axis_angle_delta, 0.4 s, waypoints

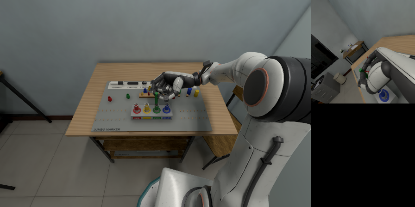R 411 282 977, -80 48 -35, 52 85 -2, 0, tips 24 51 154, 26 82 157, 9 64 89, -14 61 80, -31 59 72. Camera 15 176 1435, 61 16 -78, 26 -97 0

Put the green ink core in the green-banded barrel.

position: 0.0 0.0 -0.3; rotation: 0.67 -0.26 0.70 1.0; gripper: 0.0; thumb: 0.1 0.5 -0.2; index: 0.1 -0.5 -0.2; middle: 0.0 0.0 0.0; ring: 0.0 0.0 0.0; little: 0.1 0.0 0.1
